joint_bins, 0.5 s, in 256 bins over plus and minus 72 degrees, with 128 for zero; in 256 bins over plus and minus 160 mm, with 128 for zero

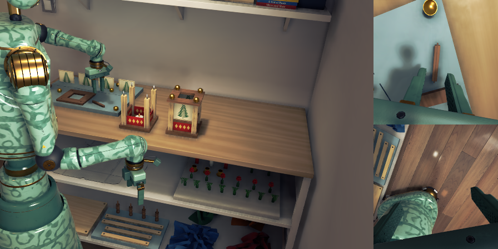R joints 6 -2 11 99 136 123 126, 370 -297 722, 0 0 -100, 0 -100 0, 110. L joints 59 67 -69 111 102 -98 -1, 413 346 888, 1 -1 -100, -96 -29 0, 32. Torso joints 347. Base. Camera -17 -1366 1625, 43 77 -47, 89 -46 6

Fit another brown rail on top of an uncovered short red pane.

128 128 128 128 128 128 128 255 119 126 126 121 115 142 133 74 128 128 128 128
